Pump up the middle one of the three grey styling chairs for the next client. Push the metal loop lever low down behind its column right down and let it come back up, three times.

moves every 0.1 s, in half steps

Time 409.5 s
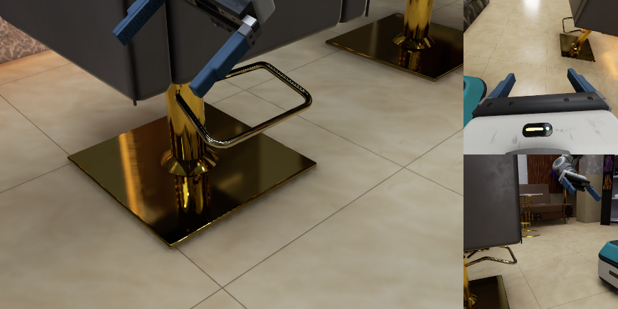C534 R479561382434554447429478567110e550465354

R500500500500500500460
R506504510499506498460
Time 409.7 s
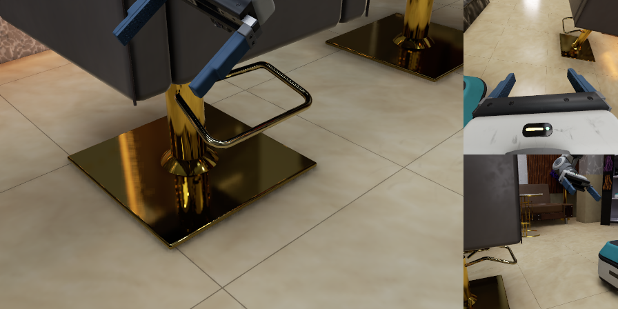C534 R479561382434554448429478567105e550465354

R514512524497516497460
R522522543494526496460
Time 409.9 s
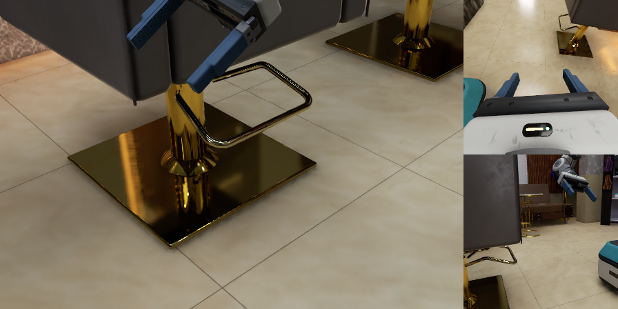C534 R481562384432554450432479571092e551465355

R529530553492532492460
R534534560492536492460
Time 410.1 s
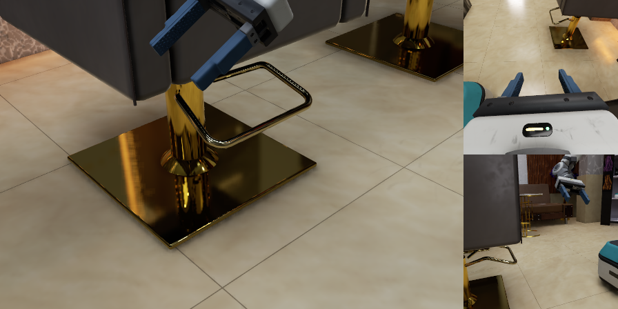C534 R485566391427555459443484580069e553466357

R535534563494538492460
R536536565494538492460
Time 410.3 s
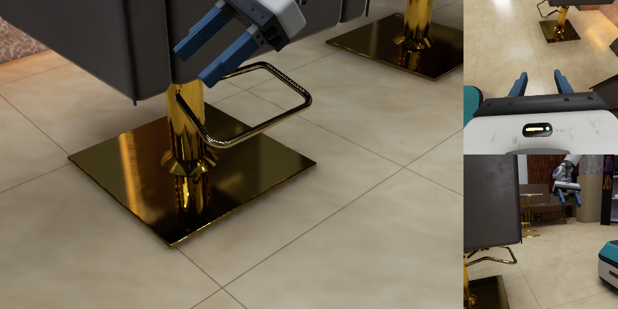C534 R488570398423556468454488588051e555467360

R536536565492536492460
R537538567492536490460
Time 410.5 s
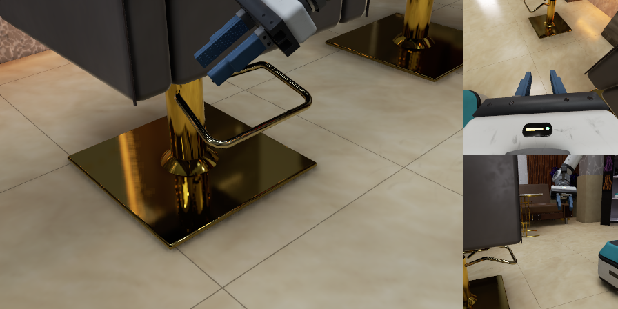C534 R492574405421557476466492594033e557468362

R537538569494538490463
R539540568494538492500
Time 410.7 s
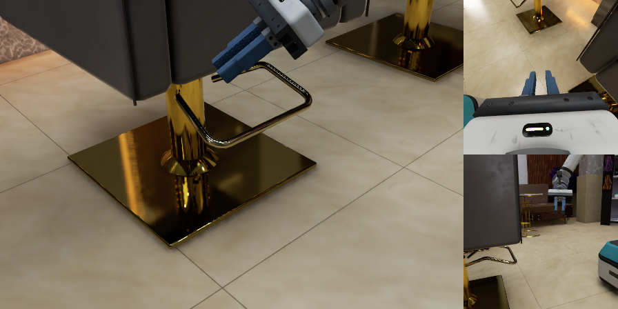C534 R496578413421559486479495598015e559470365

R540542570492538492500
R539542573492538492500
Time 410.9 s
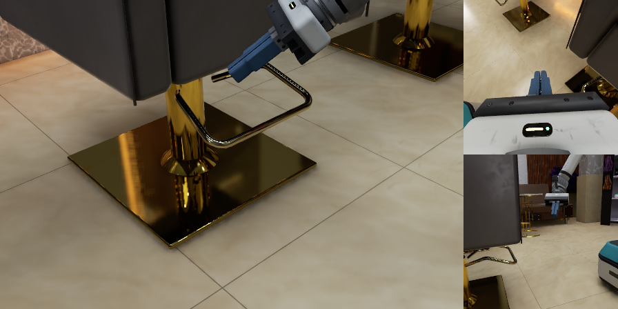C534 R501583420421561495492499600000e561472368

R540544574494538492500
R538546575494538492500
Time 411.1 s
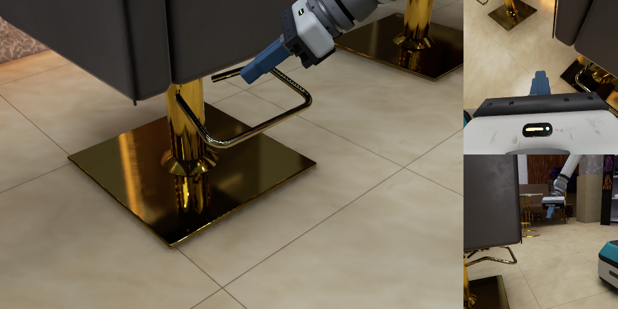C534 R505588428423563504506501600000e562474371

R540548576494538492500
R541550578494538492500
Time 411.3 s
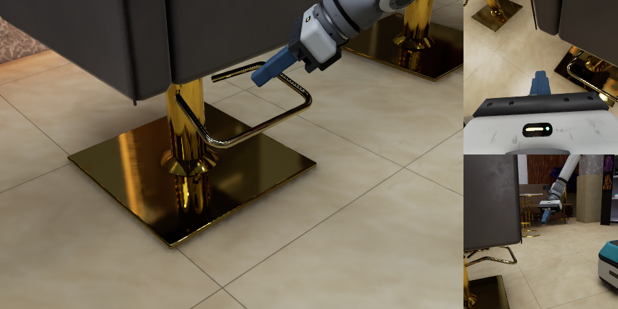C534 R509593436426566513520503598000e563478375

R540550581495538493500
R538554582495538493500
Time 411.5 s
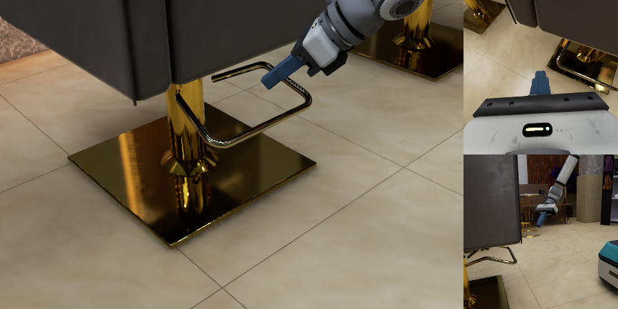C534 R514599445430568521533505594000e564481379

R537558584495538493500
R534562588495538493500
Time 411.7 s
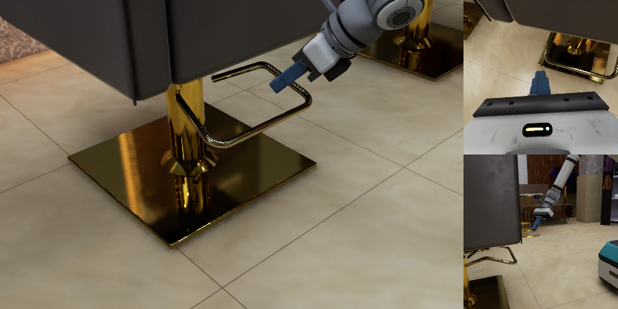C534 R518605454435570529546506589000e564486383

R531566589495538493500
R523568586495536493500
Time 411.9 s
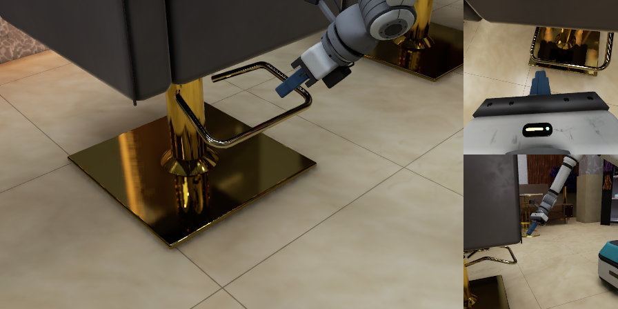C534 R521612463441572536558507581000e564492387

R512568582498534494500
R500562567498528496500
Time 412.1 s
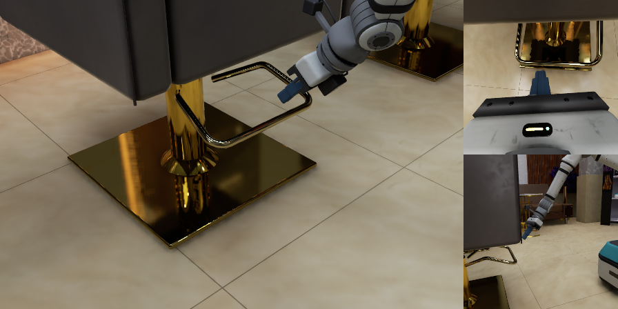C534 R522620472446573542567507574000e563500392

R490550550499520498500
R491530530501512497500
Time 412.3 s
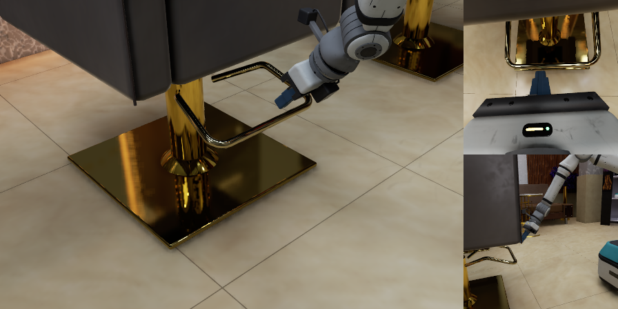C534 R521624476449574544571507570000e561506394

R495512513
hold
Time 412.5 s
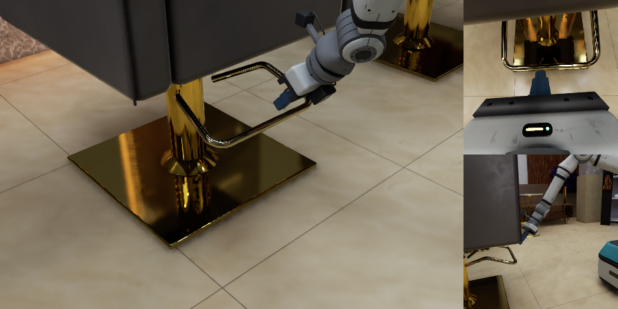C534 R521625477451574545572506569000e560507395

hold
hold
hold
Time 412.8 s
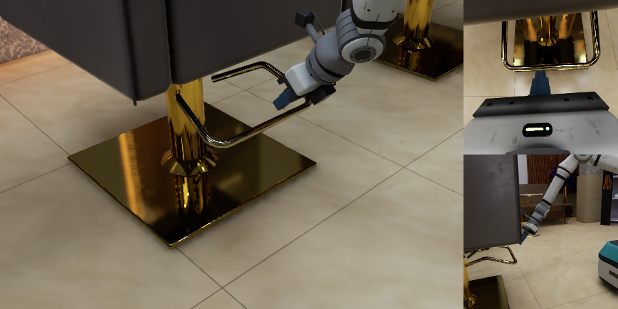C534 R521625477451574545572506569000e560507395

R497520514
R494540528
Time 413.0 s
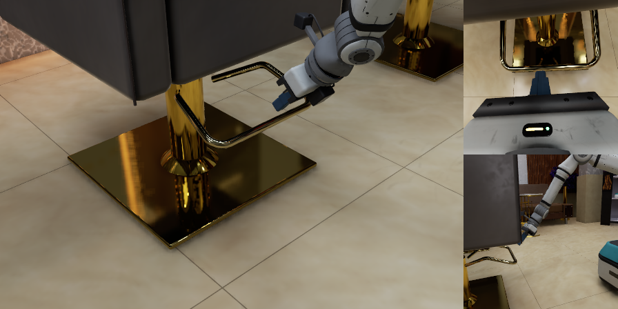C534 R520628479451574545572506569000e560509396

R490550534
R488544533
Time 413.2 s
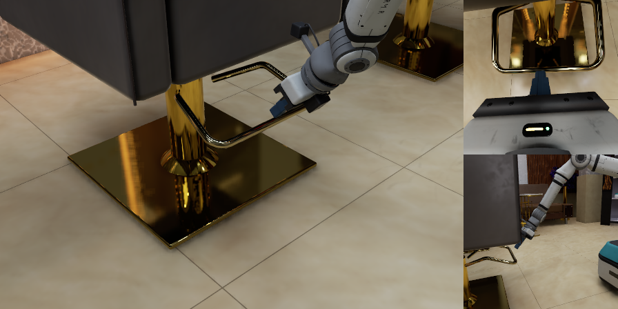C534 R519633483450574545572506569000e559515398

R487538527
R487530521
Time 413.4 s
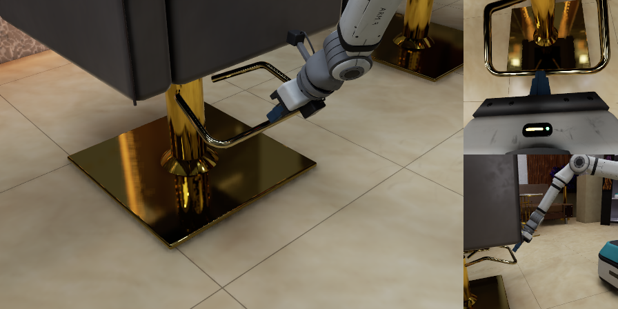C534 R518637485450574545572506569000e559521400

R489520515
R491514510
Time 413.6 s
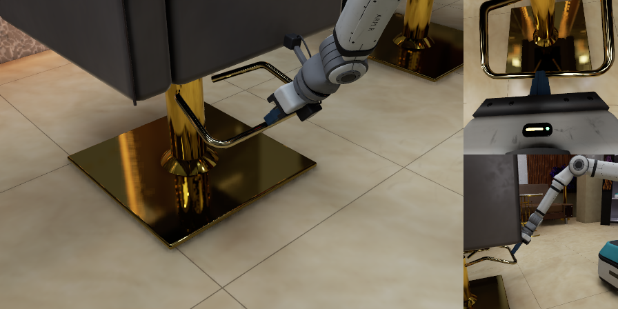C534 R517639486450574545572506569000e558524400

R495508509
hold
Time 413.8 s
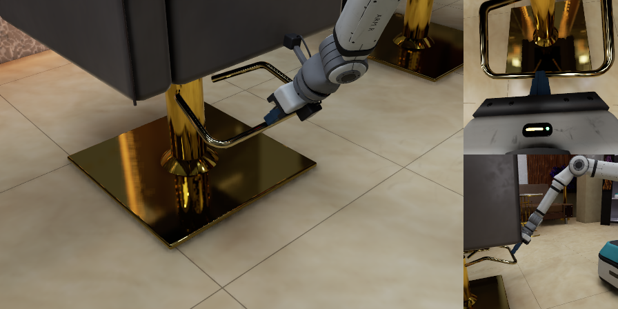C534 R517639486451574545572506569000e558525400

hold
R496528506501500502500
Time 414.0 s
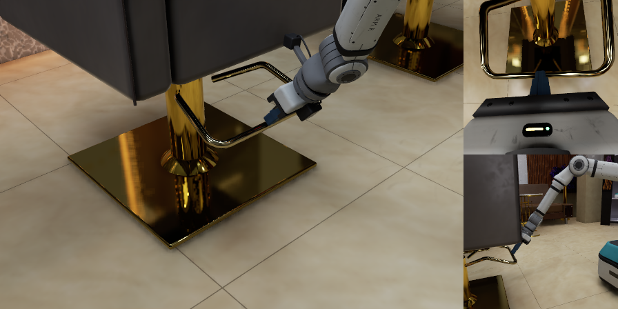C534 R517639486450574545572506569000e558525400

R497548503
R498576505
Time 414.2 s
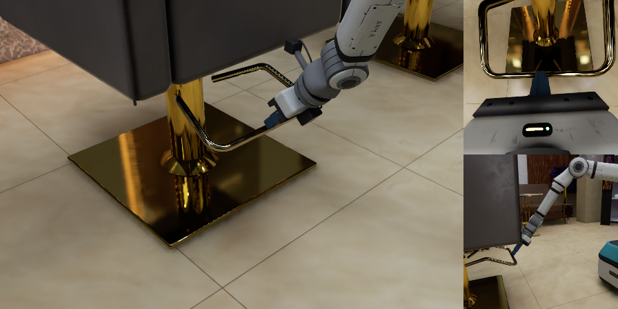C534 R517642486449573545572507569000e558527401

R496588506
R494588507
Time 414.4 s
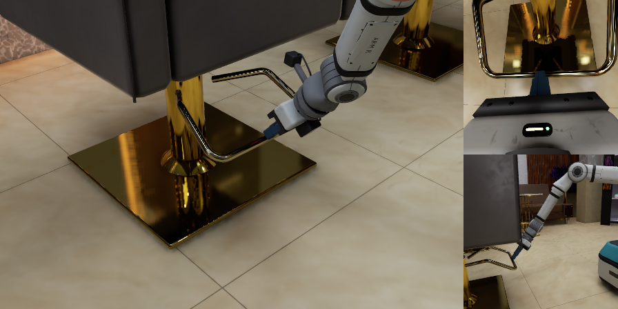C534 R517648487449573545571507570000e558533402

R494584507
R495582509
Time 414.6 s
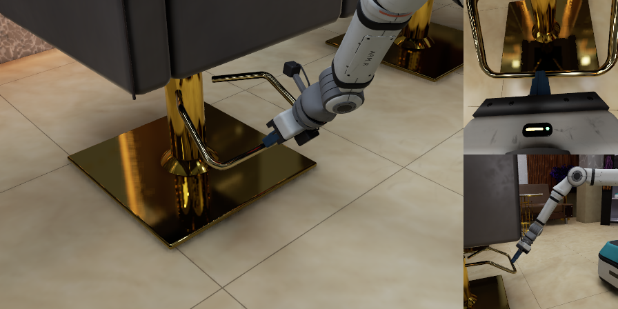C534 R516652487448573546571507570000e558538403

R495578509
R494572507
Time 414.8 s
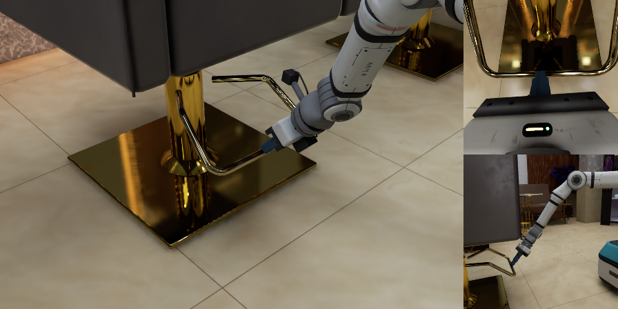C534 R516657488448572546571507570000e558543403

R496562506
R500534500
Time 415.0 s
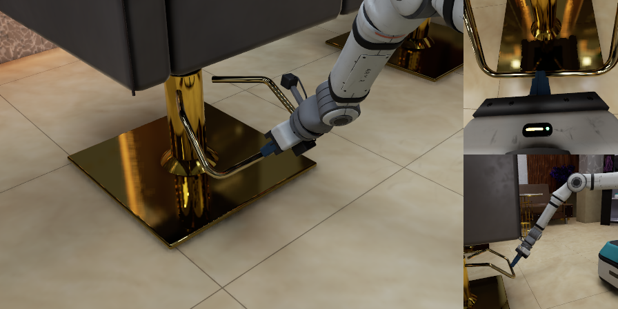C534 R515659488448572546571507570000e557546403

R505504496
R506480493
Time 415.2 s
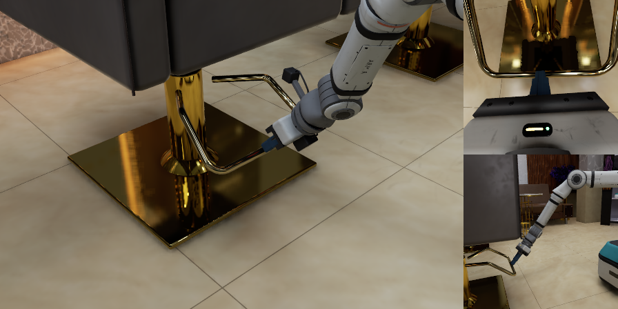C534 R516654487448572546571507570000e558542403

R507466495
R503456497
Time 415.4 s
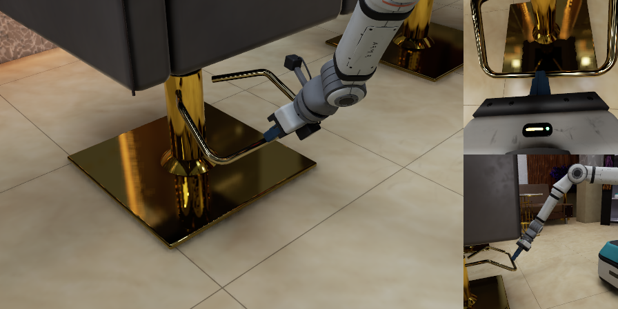C534 R517647486448573545571507570000e558534402

R500454500
R499466503
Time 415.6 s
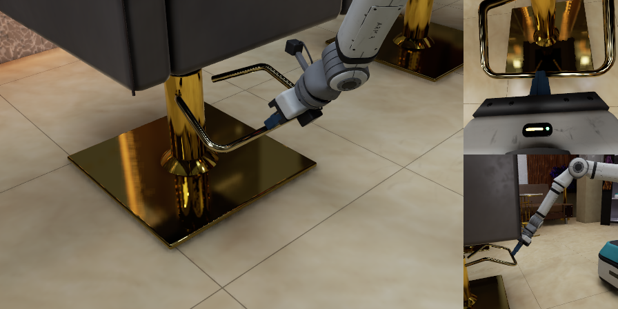C534 R517640486449573545572507569000e558527401

R499484503
R497524503
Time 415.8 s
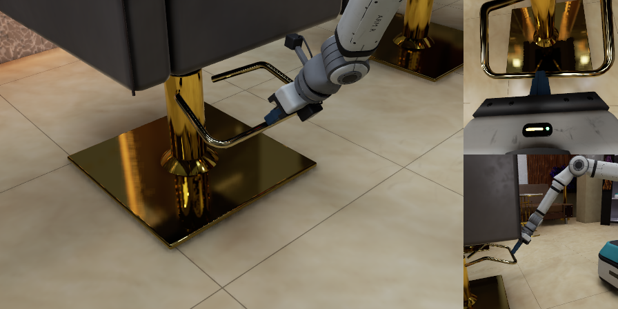C534 R517639486450574545572507569000e558525401

R497548503
R495576504
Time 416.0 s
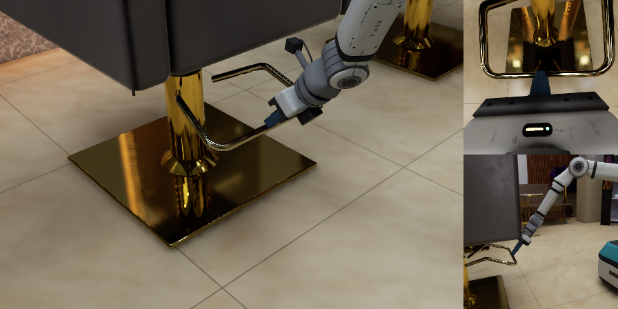C534 R517642486449573545572507569000e558527401

R494590507
R494588507
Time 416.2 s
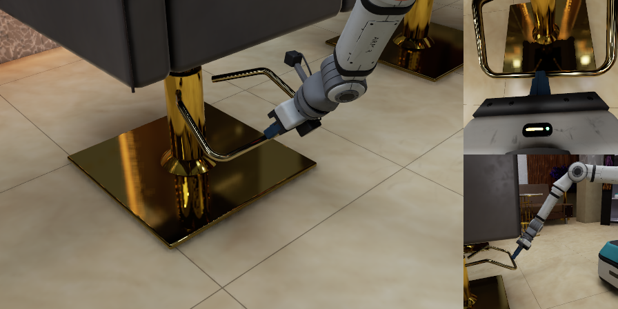C534 R517648487449573545572507570000e558532402

R492586508
R492582508
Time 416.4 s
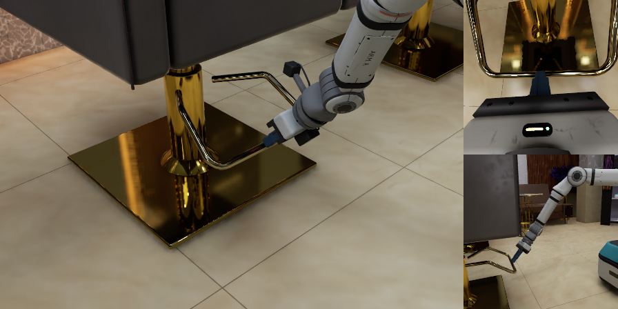C534 R516653487448573546571507570000e558538403

R492578508
R494572507
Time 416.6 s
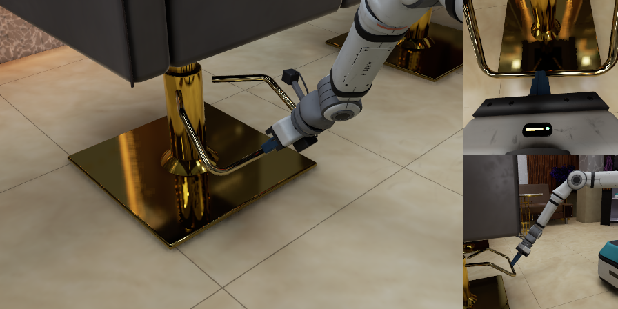C534 R516657488448572546571507570000e558543403

R495562504
R500534500
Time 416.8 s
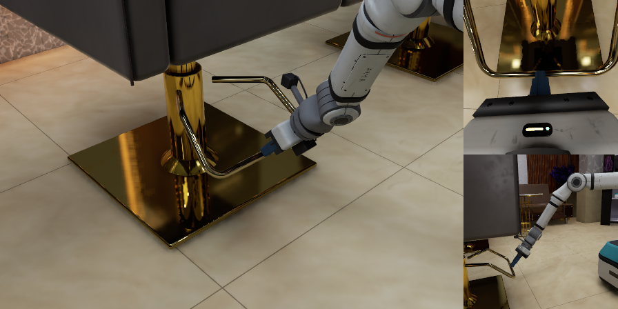C534 R515659488448572546571507570000e557545403

R504506494
R506480493
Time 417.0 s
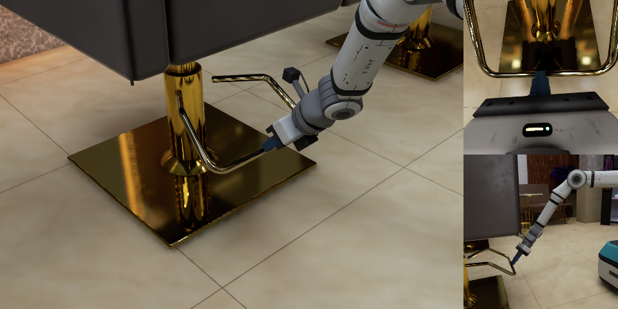C534 R516654487448572546571507570000e558542403

R504466494
R501456497
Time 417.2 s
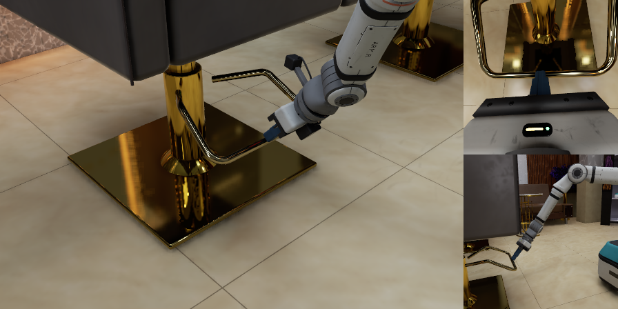C534 R517647486449573545572507570000e558534402

R498456501
R498466501
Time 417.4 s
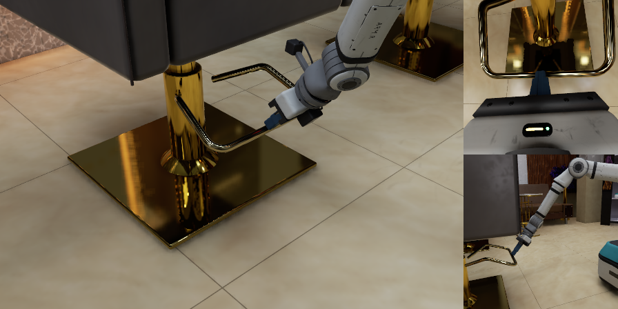C534 R517640486449573545572507569000e558527401

R498484501
R497524503
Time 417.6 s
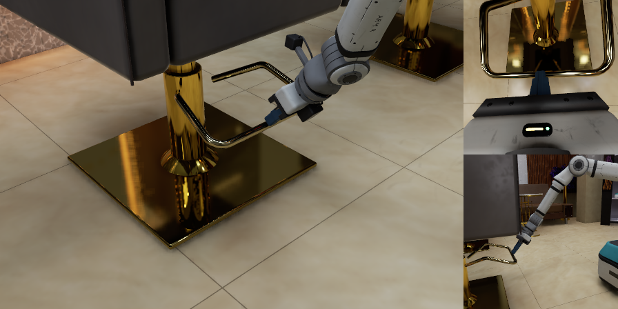C534 R517639486450574545572507569000e558524401

R495546504
R494574507
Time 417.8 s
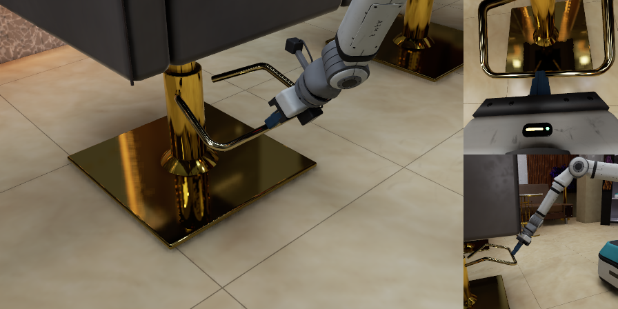C534 R517642486449573545572507569000e558526401

R494590507
R492588508
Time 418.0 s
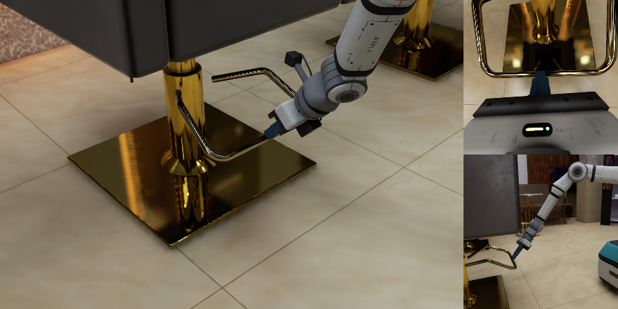C534 R517648486449573545572507570000e558532402

R490584508
R490580508
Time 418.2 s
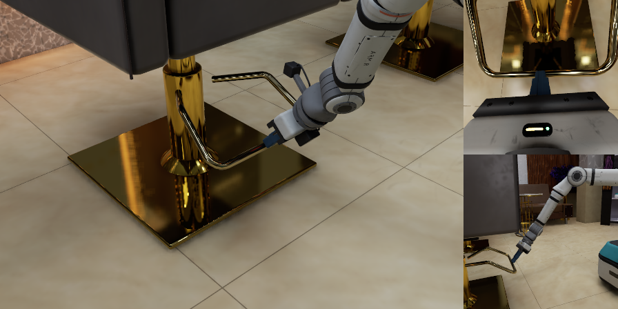C534 R517653487449573546572507570000e558538403

R490576508
R492570508
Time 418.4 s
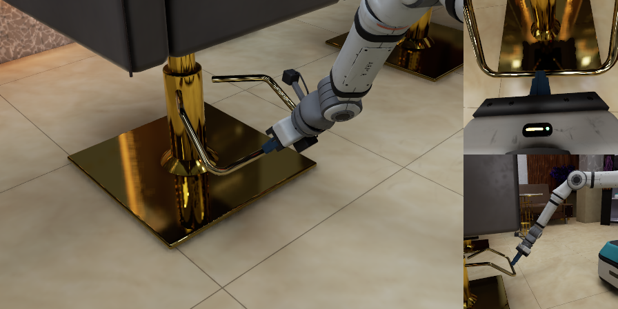C534 R516657488448572546571507570000e558542403

R494562507
R498534501
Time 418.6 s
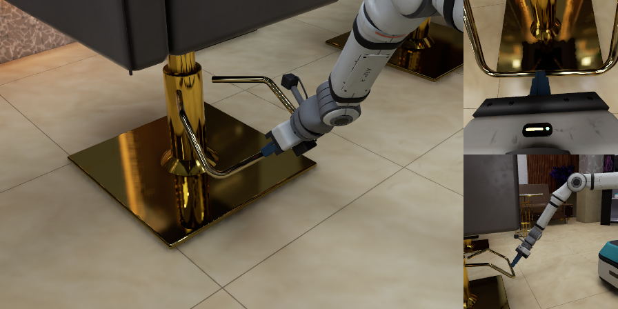C534 R516659488448572546571507570000e558545403

R503504497
R504478494
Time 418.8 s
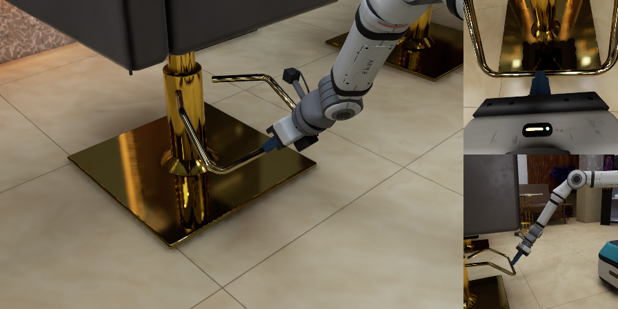C534 R516654487448572546571507570000e558542403

R502464495
R499454498
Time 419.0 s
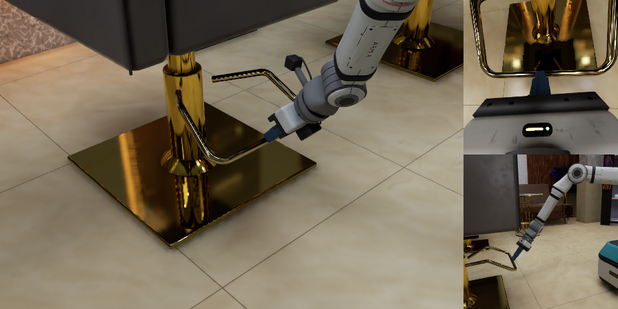C534 R517647486449573545572507569000e558534402

R498452501
R500460500
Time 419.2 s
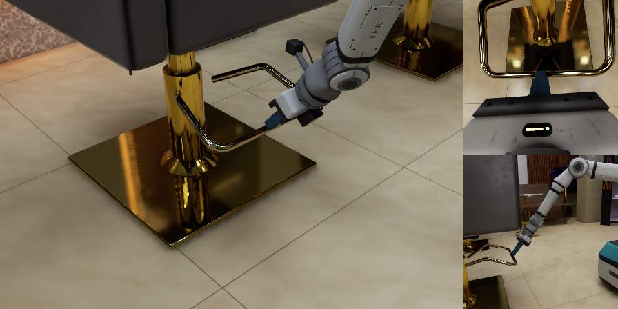C534 R517639486449573545572507569000e558527401

R503472497
R502486495
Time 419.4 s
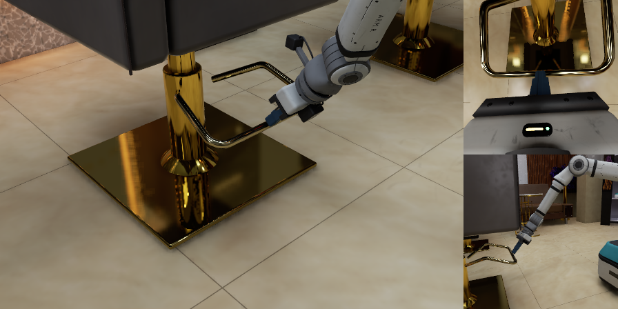C534 R518638485450574545572507569000e559524400

hold
hold
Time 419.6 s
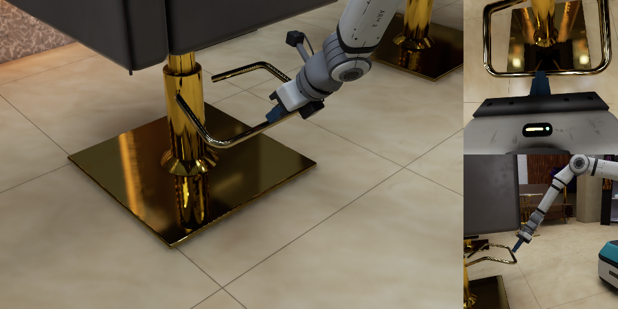C534 R518637485450574545572507569000e559522400

hold
R509484490500500500540
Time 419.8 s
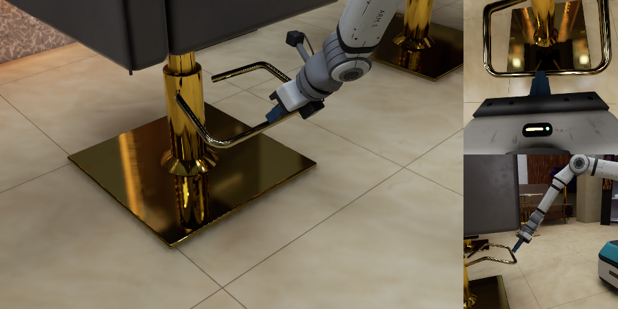C534 R518637485450574545572507569000e559522400

R521466478500500500540
R531446465500500500540
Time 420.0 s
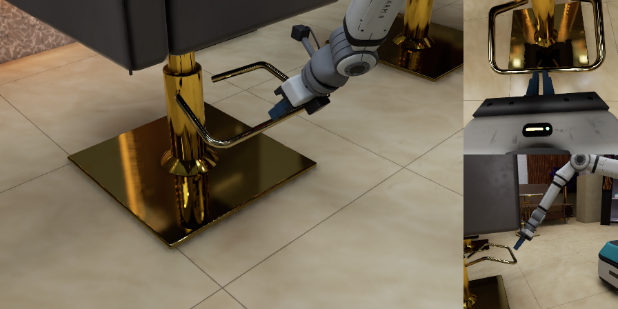C534 R521632482450574545572507569012e560518399

R538438456500500500540
R541430453500500500540
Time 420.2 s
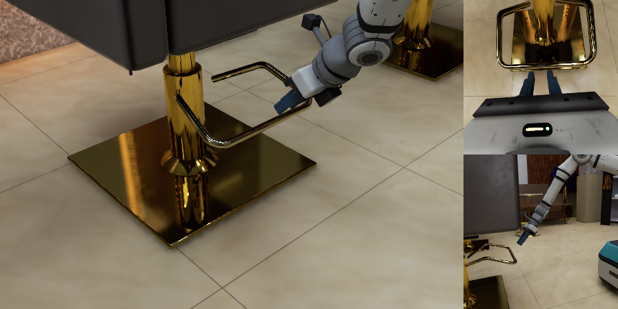C534 R525625477450574546572506569030e562510396

R541430453500500500540
R539434453500500500540
